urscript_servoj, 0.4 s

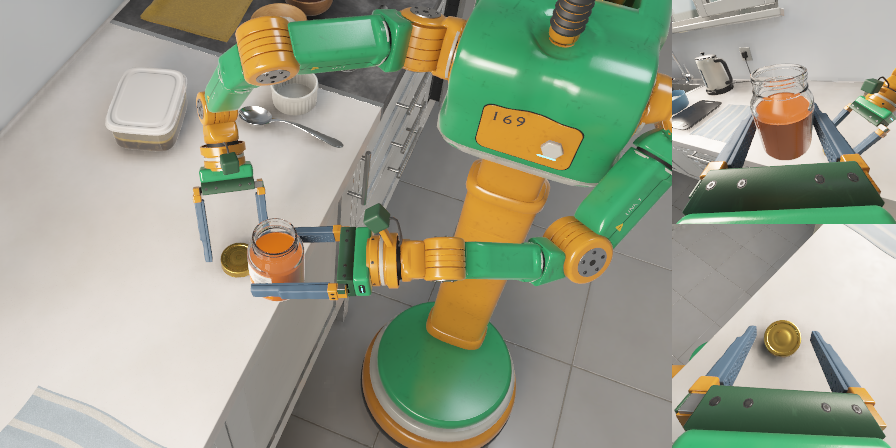R joints 111 43 137 93 88 68 -164, 317 -373 31, 55 36 -75, 55 -84 0, 80. L joints 44 -15 -49 72 -125 33 -29, 417 -264 207, 31 -94 -16, -95 -32 -1, 70. Torso joints 888. Camera 832 -18 972, -54 -20 -82, -38 92 3
servoj([1.9381, 0.7449, 2.3865, 1.6316, 1.5327, 1.1944, -2.8552]) # right
rq_move(0) # right
servoj([0.7629, -0.2613, -0.8593, 1.2502, -2.1871, 0.5782, -0.4983]) # left
rq_move(33) # left
set_torso([0.888])

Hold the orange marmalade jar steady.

servoj([1.8983, 0.7639, 2.4276, 1.6066, 1.5434, 1.1798, -2.8658]) # right
servoj([0.7620, -0.2599, -0.8588, 1.2553, -2.1901, 0.5799, -0.4947]) # left
rq_move(65) # left
